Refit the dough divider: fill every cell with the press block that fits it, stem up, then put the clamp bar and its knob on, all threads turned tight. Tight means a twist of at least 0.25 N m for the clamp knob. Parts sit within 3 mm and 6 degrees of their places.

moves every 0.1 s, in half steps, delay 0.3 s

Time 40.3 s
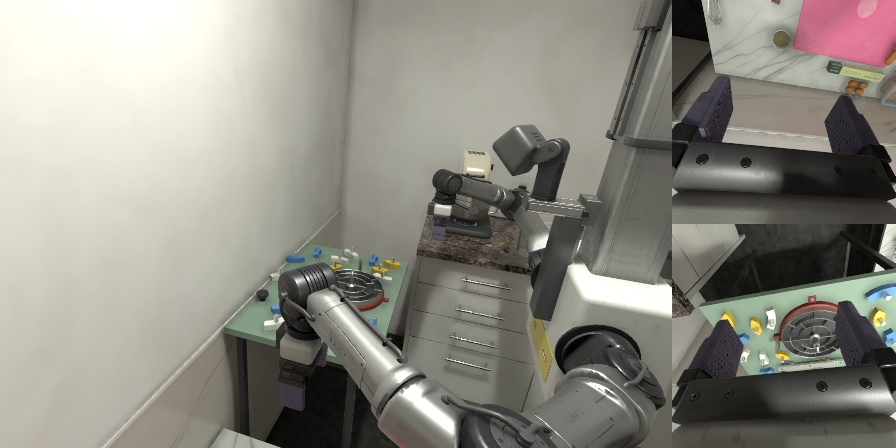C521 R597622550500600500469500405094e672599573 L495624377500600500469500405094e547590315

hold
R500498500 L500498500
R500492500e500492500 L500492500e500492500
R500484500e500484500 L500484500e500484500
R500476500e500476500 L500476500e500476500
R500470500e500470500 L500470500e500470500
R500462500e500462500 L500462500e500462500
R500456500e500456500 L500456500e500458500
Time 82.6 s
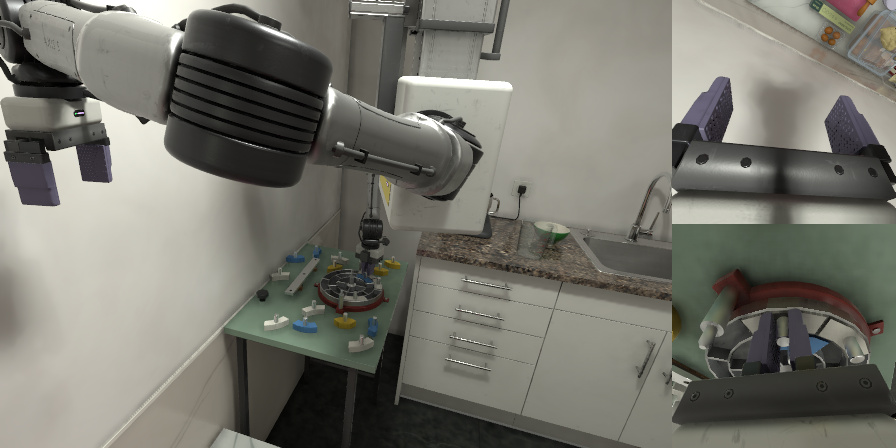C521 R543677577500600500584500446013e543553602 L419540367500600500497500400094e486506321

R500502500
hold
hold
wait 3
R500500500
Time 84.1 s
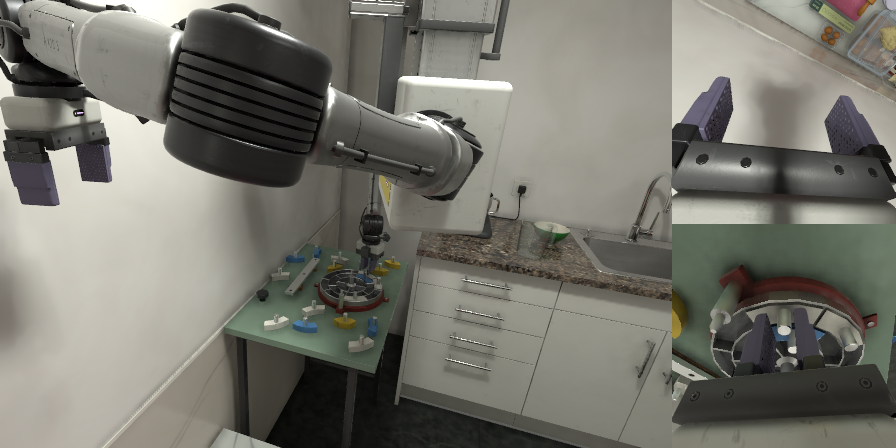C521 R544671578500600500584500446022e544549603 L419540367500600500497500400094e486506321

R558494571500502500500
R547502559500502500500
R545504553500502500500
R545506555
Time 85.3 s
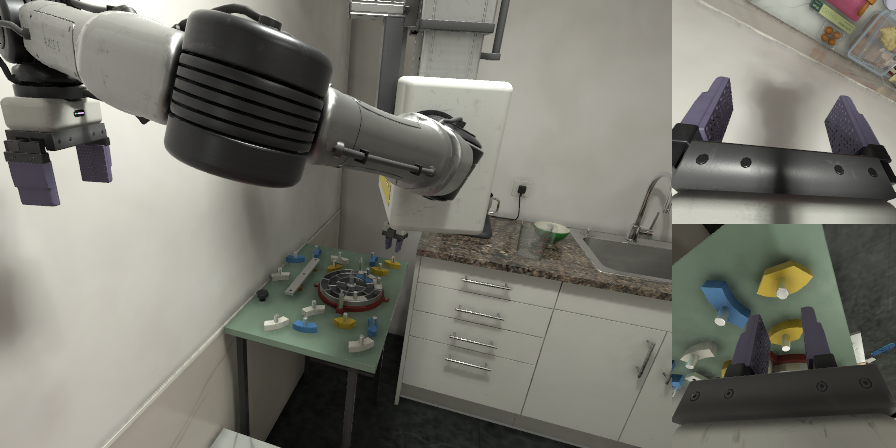C521 R572667614500600500582500443034e551542604 L420540367500600500497500400094e486506321

hold
R498520501
R498540501e491544491
R499556498
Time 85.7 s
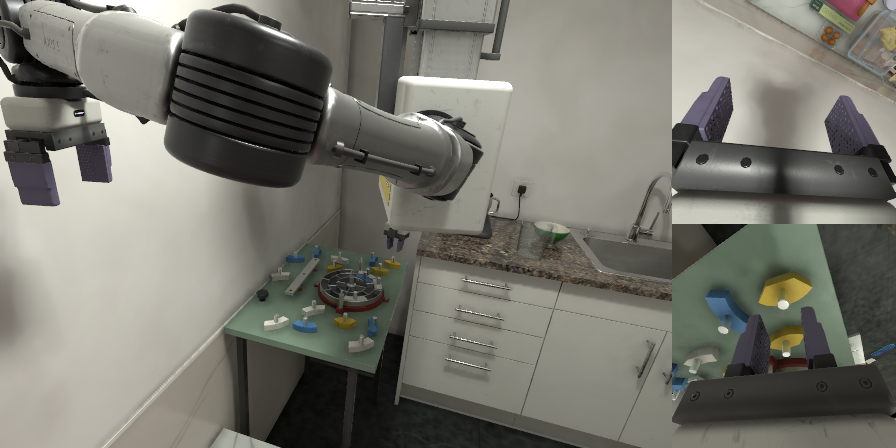C521 R574667615500600500582500443034e551544604 L419540367500600500497500400094e486506321

R497558499500500500466
R501546502
R500530500
hold
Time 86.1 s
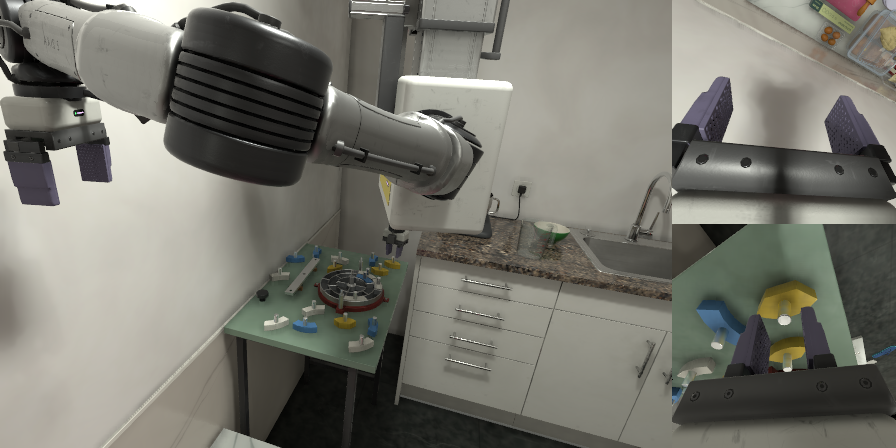C521 R573676615500600500582500443034e549551602 L419540367500600500497500400094e486506321

R500504500
hold
R500500500
hold
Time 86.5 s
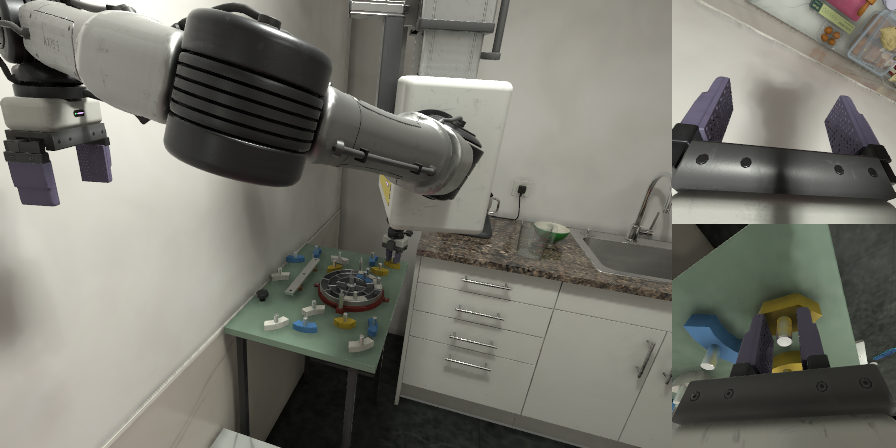C521 R573681615500600500582500443022e549559600 L419540367500600500497500400094e486506321

hold
R500484500
R495466496500502500500
R479444477500508500500
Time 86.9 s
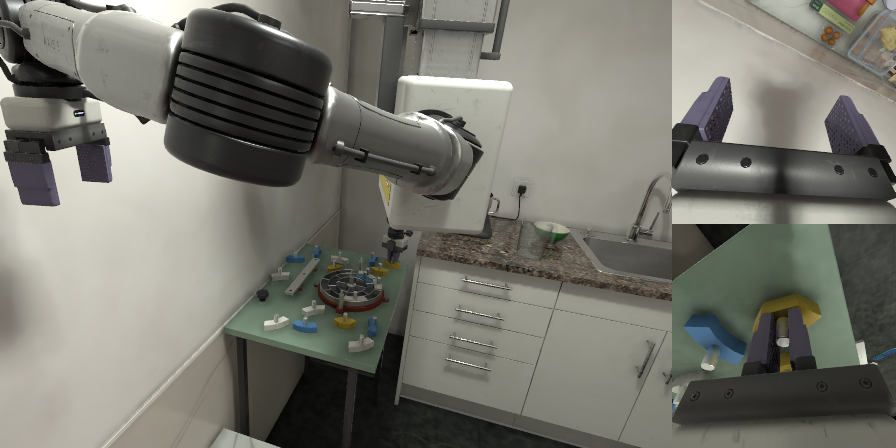C521 R573682615500600500582500443013e549559600 L419540367500600500497500400094e486506321

R461434457500514500500
R454440448500514500500
R457454450498512501500
R460462451498512501500
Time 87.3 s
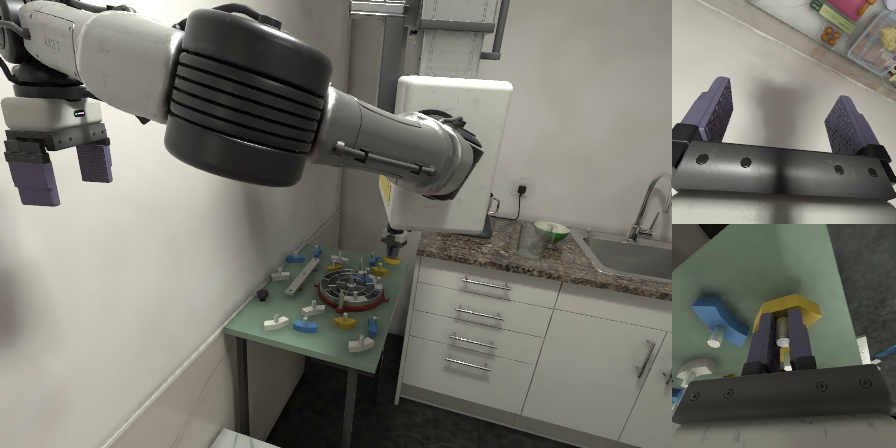C521 R570673612500600500580500440013e549551602 L420540367500600500497500400094e486506321

R459464454500514500500
R459466454500514500500
R461468453500512500500
R458468452500512500500
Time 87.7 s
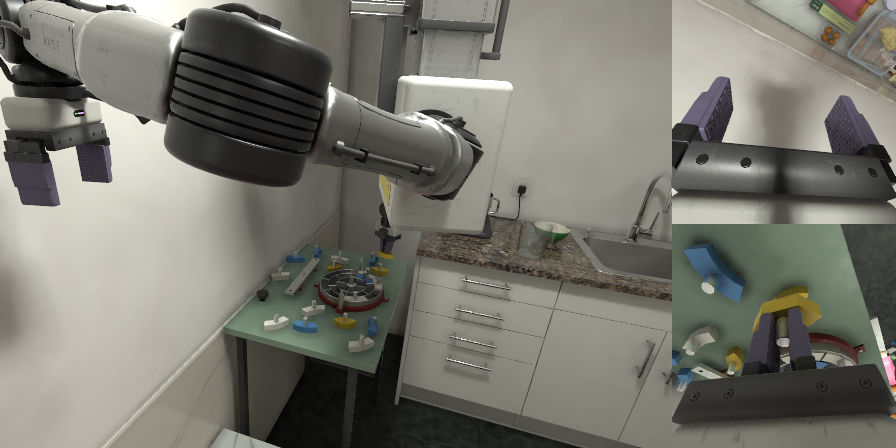C521 R562663602500600500574500433013e550538604 L419540367500600500497500400094e486506321

R447462440498516501500
R433454427498522501500e487468500 Le502500499
R426452417500524500500
R424456414499524498500
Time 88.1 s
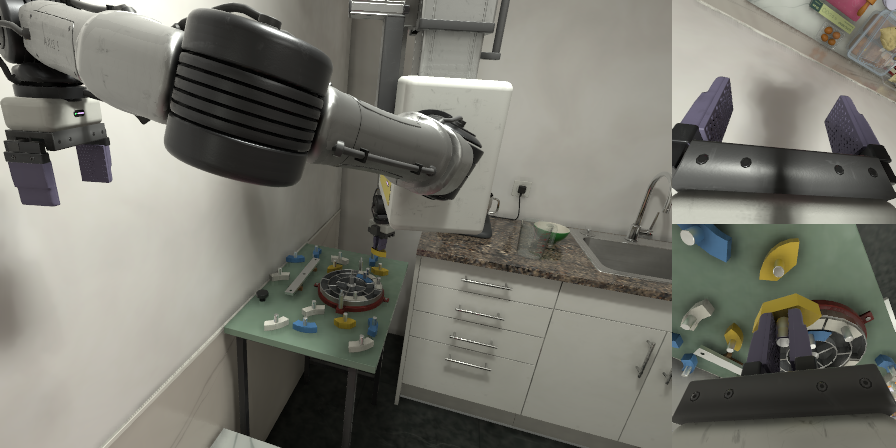C521 R553656592500600501567500426013e550530605 L419540367500600500497500400094e486506321

R420466411500526500500
R420476411500526500500
R424500414498524501500
R431528422498522501500
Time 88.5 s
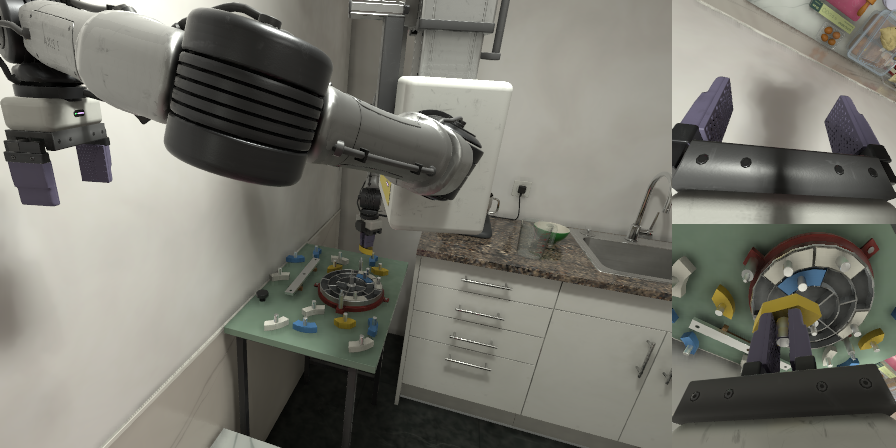C521 R537647575500600500553500415013e547525605 L419540367500600500497500400094e486506321

R447562440500518500500
R465584460500512500500
R482584480
R494570492501502502500
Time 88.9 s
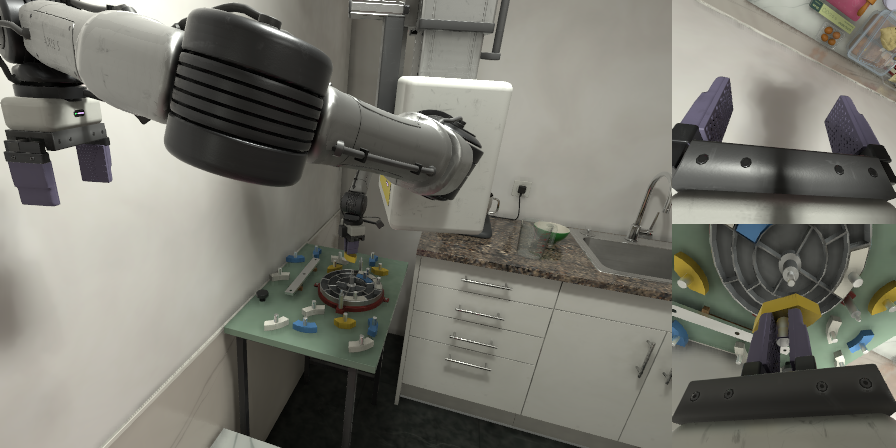C521 R522649558500600500538500408013e546537605 L419540367500600500497500400094e486506321

R499550498
R500532500
R498514501
R500504500
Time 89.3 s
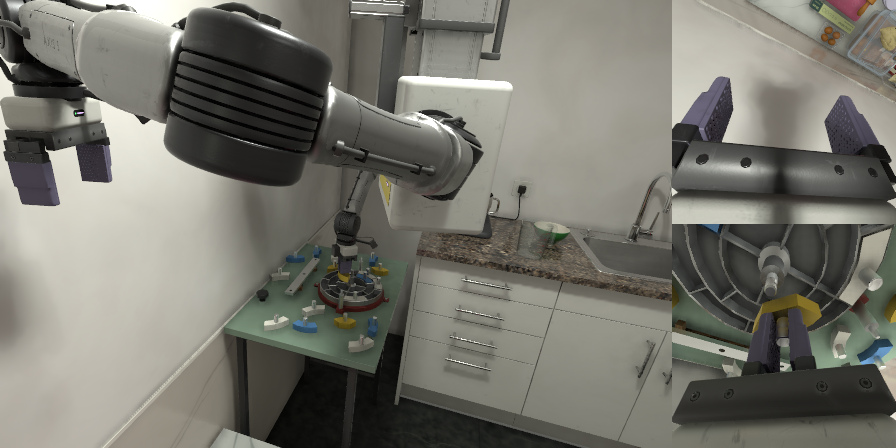C521 R518665554500600500534500406013e545556601 L419540367500600500497500400094e486506321

hold
hold
R500512500
R500526500
R500536500
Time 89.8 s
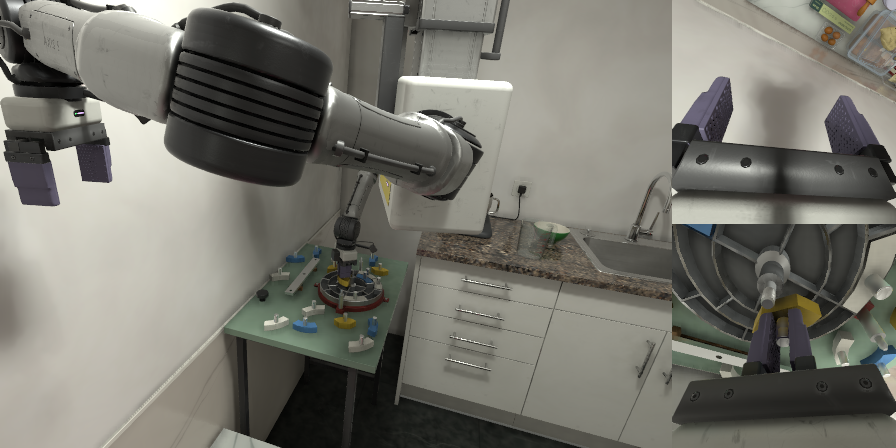C521 R518668554500600500534500406013e545560600 L419540367500600500497500400094e486506321

R500534500
R501526502e494518492
R500518500
hold
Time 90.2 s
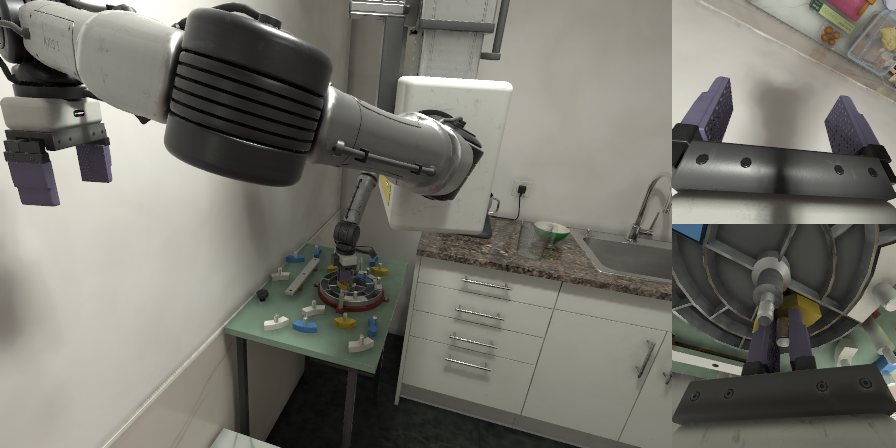C521 R518674554500600500534500406013e545563598 L419540367500600500497500400094e486506321

hold
hold
hold
R500502500500500500510
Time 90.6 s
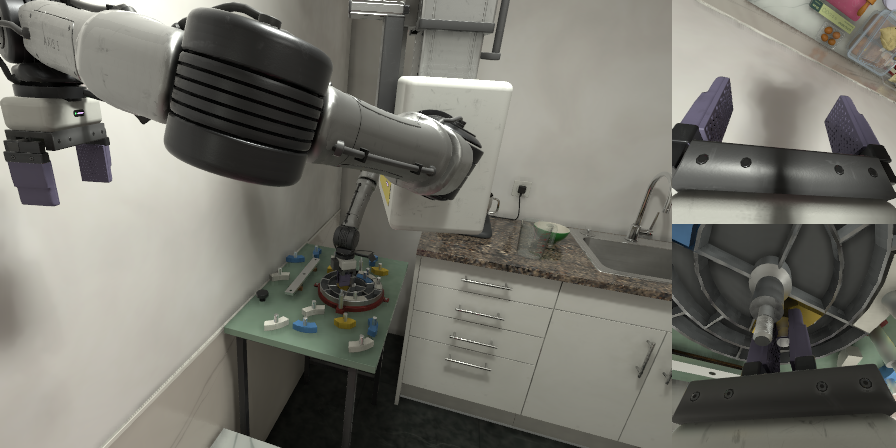C521 R518677554500600500534500406013e544566597 L419540367500600500497500400094e486506321

R500502500500500500509
hold
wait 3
R500492500
R500476500
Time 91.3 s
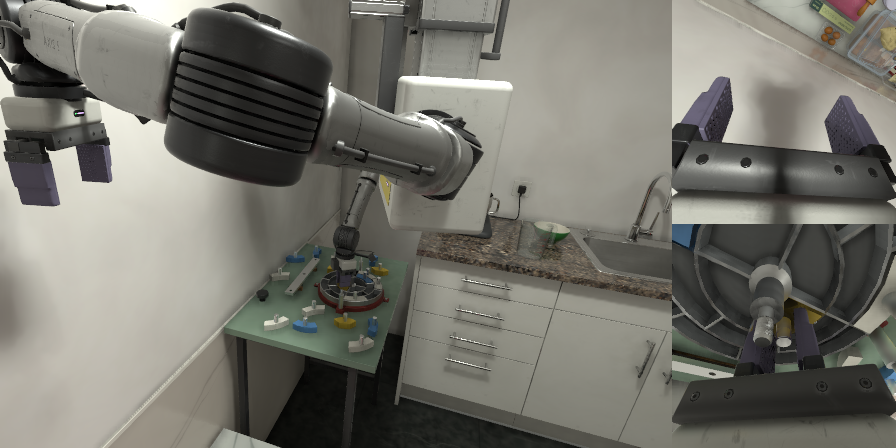C521 R518677554500600500534500406022e544566597 L419540367500600500497500400094e486506321

R494454494
R482432483
R460432460500500500512
R436448437
R420472418499498498500
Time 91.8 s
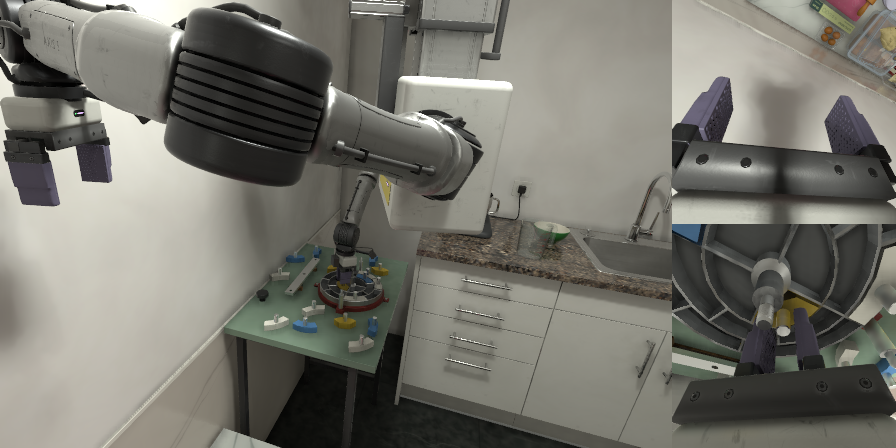C521 R518672554500600500535500406022e544563598 L420540367500600500497500400094e486506321

R411490411
R411502411
R413510410e437578446
R411514411
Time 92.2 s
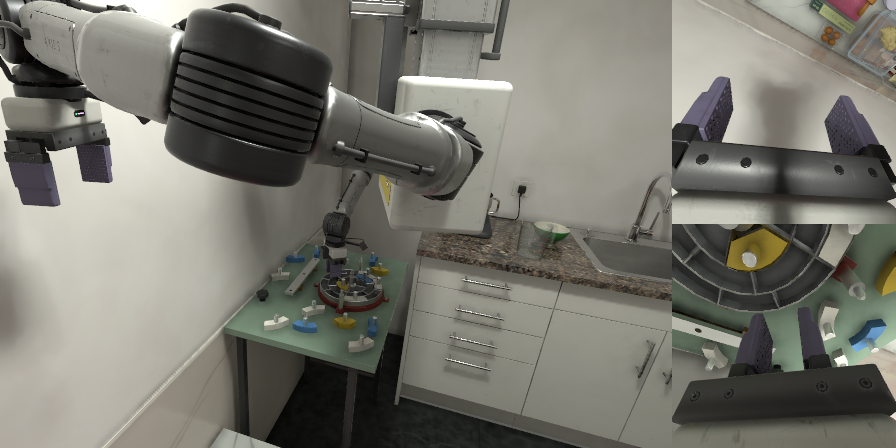C521 R506661542500600500535500406033e539565597 L420540367500600500497500400094e486506321

R411516411
R416516416500498500500
R423516421
R432514432
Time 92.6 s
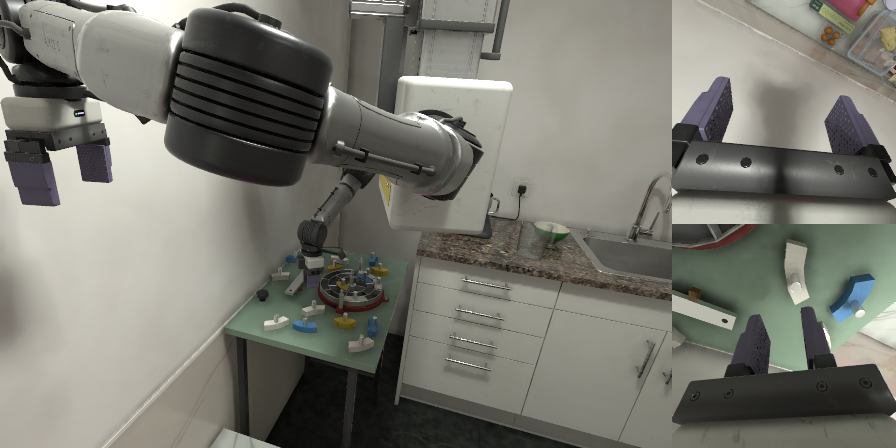C521 R488663524501600500535500406034e527581586 L419540367500600500497500400094e486506321

R446512445
R460508460
R475506475
R486504487
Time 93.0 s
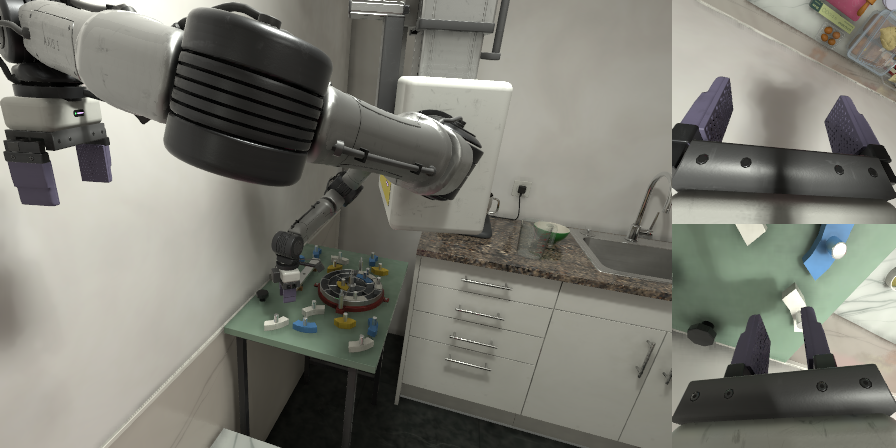C521 R471666507501600500536500407034e514593571 L419540367500600500497500400094e486506321

hold
R500500500
hold
hold
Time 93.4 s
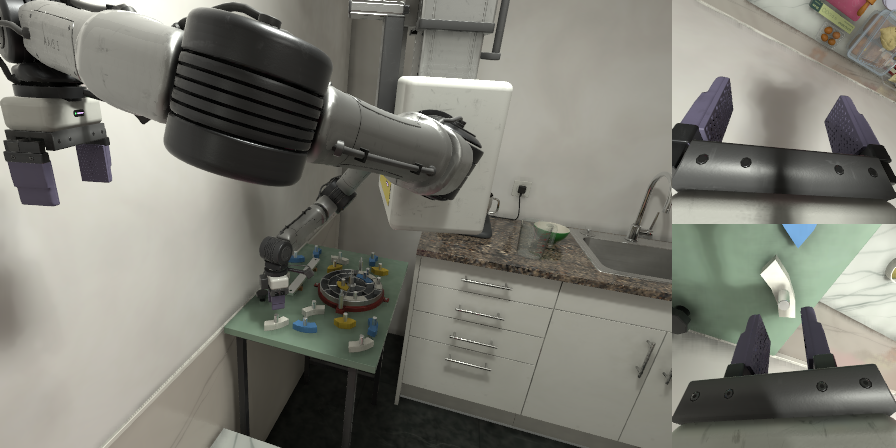C521 R465668501501600500536500407034e509596565 L419540367500600500497500400094e486506321

R500520500
R501540502
R502554499
R500556500499500503466
R500546500
